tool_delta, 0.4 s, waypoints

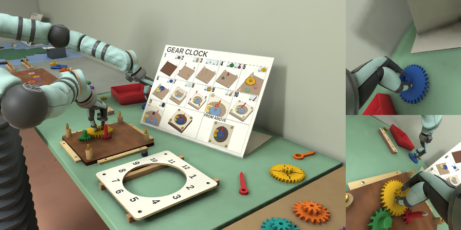R -254 426 1023, -3 100 3, 55 -1 84, 9, tips 13 24 104, 13 55 105, 5 37 53. L -88 439 1307, 0 100 0, -98 0 -19, 8, tips 13 -23 104, 13 -51 106, 6 -38 53. Base. Camera 461, -1 36 93, 100 2 0

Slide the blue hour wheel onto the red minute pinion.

R500500500500500500502t500499500i500501500m500500500 L503502448500500500492t501490498i501509498m500500500 B500500500
